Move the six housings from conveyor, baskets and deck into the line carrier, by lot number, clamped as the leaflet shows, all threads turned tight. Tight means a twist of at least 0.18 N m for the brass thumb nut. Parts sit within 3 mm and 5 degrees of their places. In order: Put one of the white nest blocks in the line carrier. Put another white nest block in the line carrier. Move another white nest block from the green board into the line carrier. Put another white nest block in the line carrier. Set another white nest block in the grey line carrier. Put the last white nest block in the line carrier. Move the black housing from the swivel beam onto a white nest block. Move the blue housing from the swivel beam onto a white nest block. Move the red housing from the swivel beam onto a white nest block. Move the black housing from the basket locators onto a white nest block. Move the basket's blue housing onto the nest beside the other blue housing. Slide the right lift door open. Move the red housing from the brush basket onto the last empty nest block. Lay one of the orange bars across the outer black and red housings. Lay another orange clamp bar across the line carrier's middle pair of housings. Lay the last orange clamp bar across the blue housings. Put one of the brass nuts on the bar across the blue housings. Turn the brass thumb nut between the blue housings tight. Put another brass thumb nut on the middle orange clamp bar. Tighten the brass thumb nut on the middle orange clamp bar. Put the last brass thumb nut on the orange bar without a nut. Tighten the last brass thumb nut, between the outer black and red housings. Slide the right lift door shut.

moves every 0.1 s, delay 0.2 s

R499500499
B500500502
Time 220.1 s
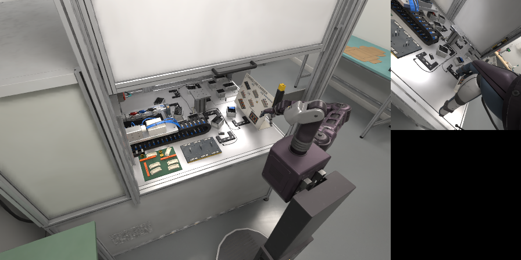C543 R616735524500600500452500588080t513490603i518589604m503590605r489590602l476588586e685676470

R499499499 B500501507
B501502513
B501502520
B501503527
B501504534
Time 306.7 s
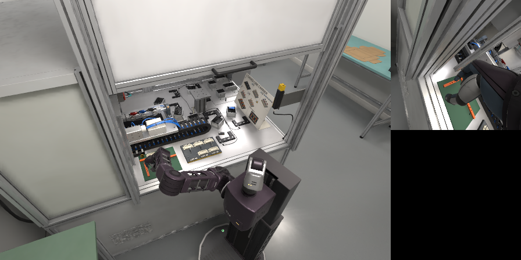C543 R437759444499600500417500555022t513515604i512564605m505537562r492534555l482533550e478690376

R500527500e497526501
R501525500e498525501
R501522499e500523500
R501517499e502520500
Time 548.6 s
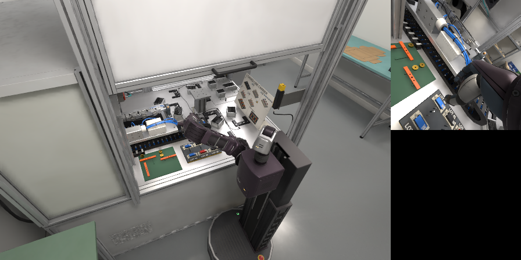C543 R477756514499600500430499572020t513516604i512561605m506537562r492534555l482532550e500682440

R469522481500482500500t501506499i501492499m500500498r500500499l500501499
R468522480500481500500t500500499i500499500m499500500r500500501l500501500e489518501
R468522480500481500500t500506499i500494499m500500499r500500499e490517502
R469521480500481501500t499500501i499504501m500500501r500500501l500500501e490518502
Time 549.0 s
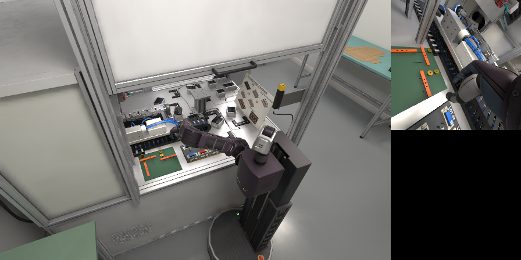C543 R464765507500600500415500552012t513521604i513554605m506537561r492534555l482533549e495689439

R469521480500481501500t500500501e489520503
R469522481500482500500e489521505
R469522481500482500500i500501500e490521505
R469522481500481501500e491521505
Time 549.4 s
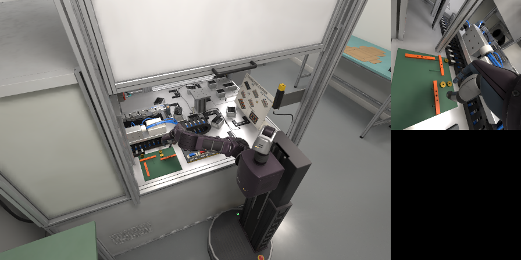C543 R450774499500600500404500528014t513521605i513558606m506537562r492534556l482533550e491697440

R469522480500481501500e491522508
R468522481501481501500e491523509
R469521481500482500500
R469521481500482500500
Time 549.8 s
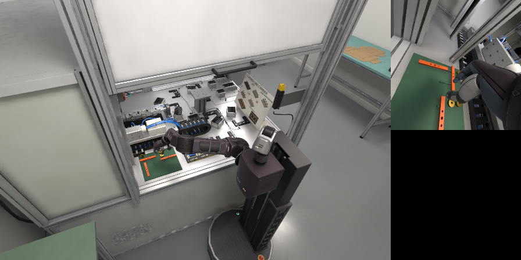C543 R439782492500600500400500505014t513521605i513558606m506537562r492534556l482533550e488703442

R469521481500482500500
R470520482500482501500
R473519483500484501500
R480514487500488501500
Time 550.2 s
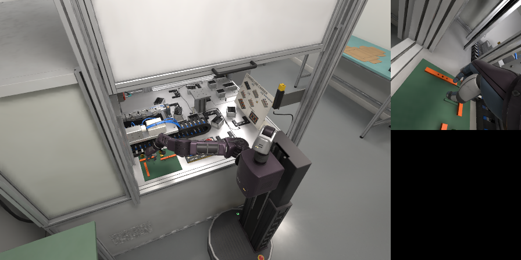C543 R424792484500600501403501476014t513521605i513558606m506537562r492534556l482533550e484717448

R487509491500492501500
R493504495500495501500
R497502497
R499500498500499500500
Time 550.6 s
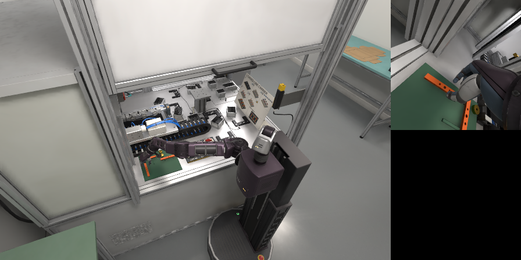C543 R418797480500600501407500464014t513521605i513558606m506537562r492534556l482533550e484724451

hold
R501499500
hold
hold
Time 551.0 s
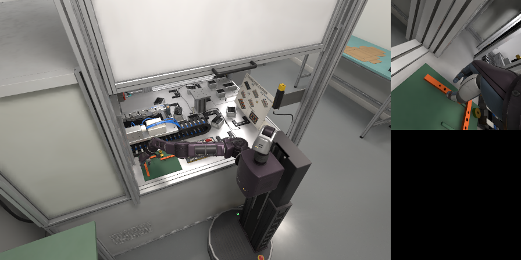C543 R417798480500600501407500463014t513521605i513558606m506537562r492534556l482533550e484725452

hold
R501507499
R501515499500499501500
R501518499
R501515500
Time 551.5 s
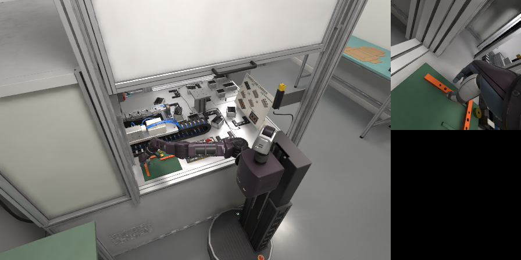C543 R417799480500600501407500463014t513521605i513558606m506537562r492534556l482533550e484726452

R501511499
R502507499
R501503499
hold
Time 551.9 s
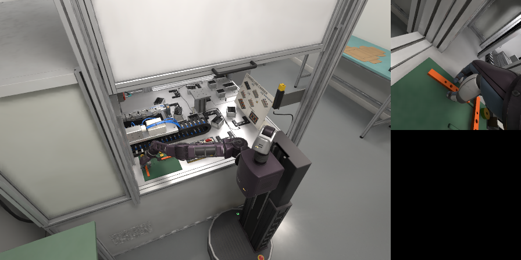C543 R417806480500600501408500462014t513521605i513558606m506537562r492534556l482533550e484732454

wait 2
Rt500506500i500494500
hold
Ri500494500
Rt500505500i501494500
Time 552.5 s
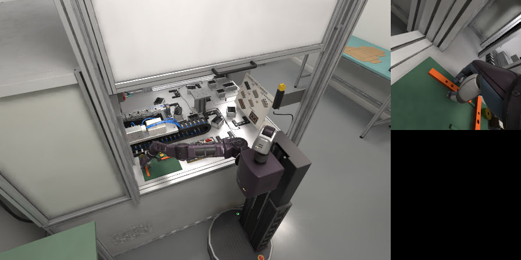C543 R417806480499600501408500462010t513523605i513555606m506537562r492534556l482533550e484732454

Rt500505500i501494500
Rt500501500i500498500
Rt500506498i501493497r500500499l500500499
Rt501512496i502488495m500500497r500500497l500500498
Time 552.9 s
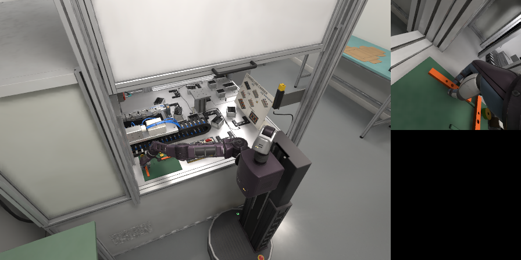C543 R416806480499600501408500462004t513527605i513551606m506537562r492534556l482533550e484732454

Rt502516494i503485494l501500498
Rl501500498
R502493499i502485494m500500497r500500498l501501498
R502484499r500500498
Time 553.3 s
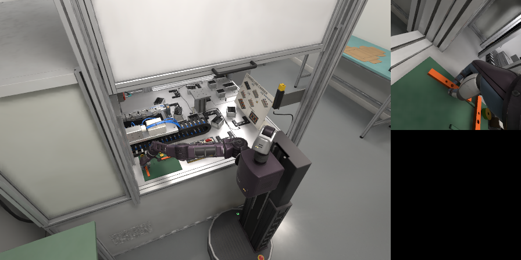C543 R416806480499600501408500462002t513528604i514549605m506537560r492534553l482533548e484732454

R506475502501503500500m500500497r500500498l500500498
R514470507500507500500
R522468511500512500500m500500498r500500498l500500498
R528472515500516500500
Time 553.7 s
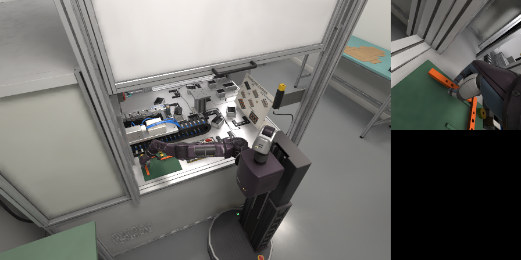C543 R417801480499600501407500463002t513528604i513549605m506537557r492534551l482534546e484728452

R532475517500518500500m500500498r500500498l500500498
R533477518500518500500
R533477518500518500500
R534477519500519499500m500501498r500501499l500501499
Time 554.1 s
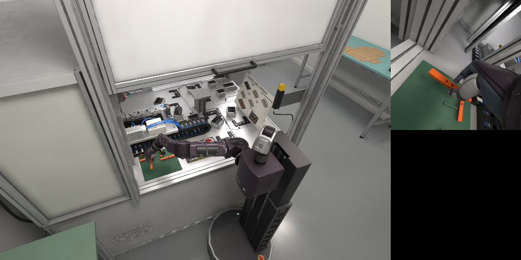C543 R429789486499600501401499485002t513528604i513549605m506537555r492534549l482534544e486713443

R534477518499519499500
R534477518500519499500e508477495
R533477518500518500500
R533478518500518500500r499501499l500501500
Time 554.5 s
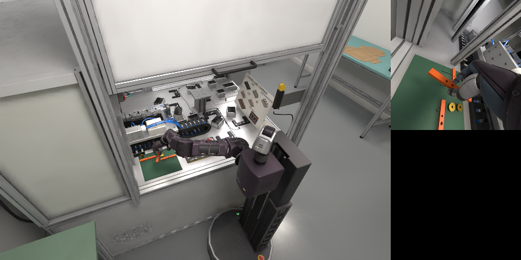C543 R442780494499600500401499511003t513528604i513549605m506538553r492534548l482534543e489704439

R533478518500518500500
R533478518500519499500
R533477518500519499500e509479500
R533477518500519500500
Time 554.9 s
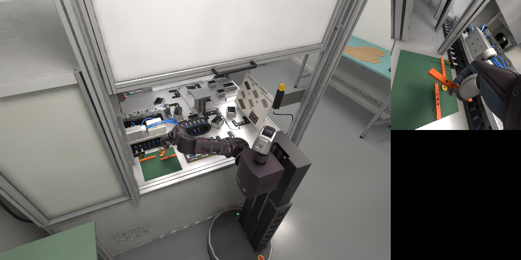C543 R453772500498600500406498533003t513528604i513549605m506538553r491535547l482535543e491699438

R533477518500518500500
R533477518500518500500
R532478517499518500500
R530479516500517500500
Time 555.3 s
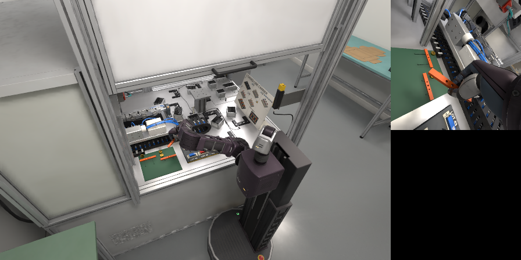C543 R468762509499600500419499559003t513528604i513549605m506538553r491535547l482535543e496689437

R526482514500514500500
R520486511500511499500e508488504
R513491506500507499500
hold
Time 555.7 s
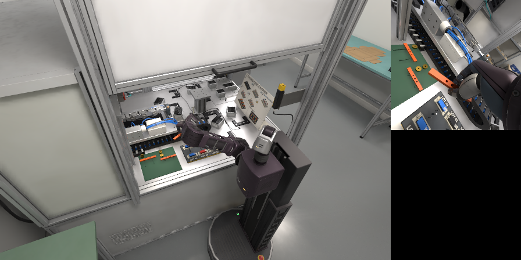C543 R479754515498600500434499575003t513528604i513549605m506538553r491535547l482535543e499683439

R502498500500501500500
hold
hold
hold
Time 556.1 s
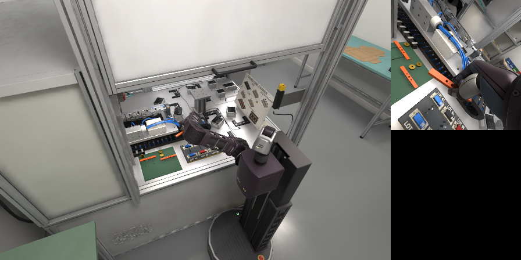C543 R481753516499600500437499578003t513528604i513549605m506538553r491535547l482535543e500682439

B505504495
B514511487
B525519479
B534525472
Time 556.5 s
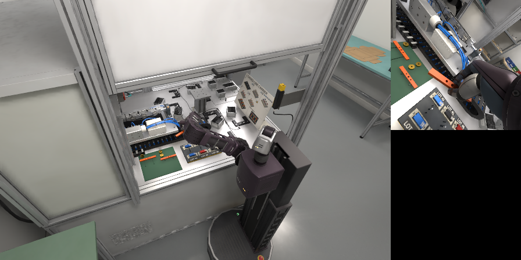C543 R482753516498600499439499579003t513528604i513549605m506538553r491535547l482535543e498682438

B542530465
B547534460
B550536457
B551537456
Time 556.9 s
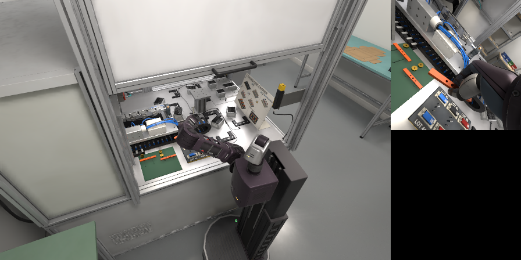C543 R479752509499600500446499584003t513528604i513549605m506538553r491535547l482535543e491682431

B550537457
B546533461
R502500500 B541530464
B534525471
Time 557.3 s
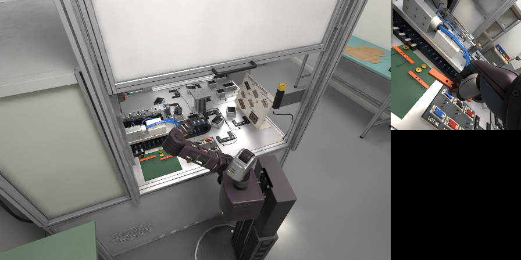C543 R474752500499600500458499591003t513528604i513549605m506538553r491535547l482535543e474682421

B525518479
B514511487
hold
hold
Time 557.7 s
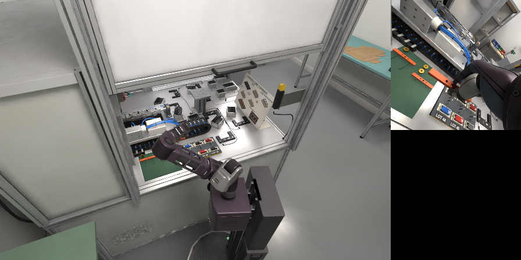C543 R472753496499600500465499593003t513528604i513549605m506538553r491535547l482535543e467682418

hold
hold
hold
hold
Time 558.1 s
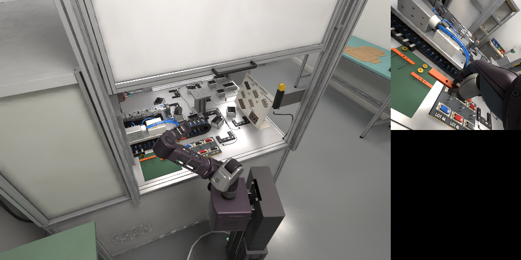C543 R473753497499600500465499594003t513528604i513549605m506538553r491535547l482535543e466682418

hold
hold
R501500499
R500505499e500506501
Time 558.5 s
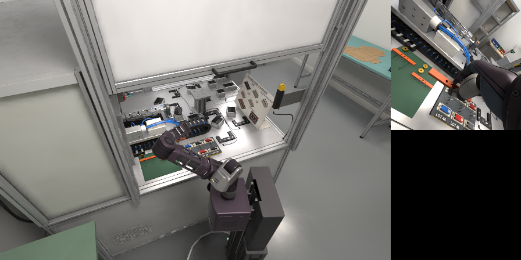C543 R472753497499600500465499594003t513528604i513549605m506538553r491535547l482535543e466682417

R500513498e500514501
R501521499e499521501
R501527499e498526502
R501527499e498526502
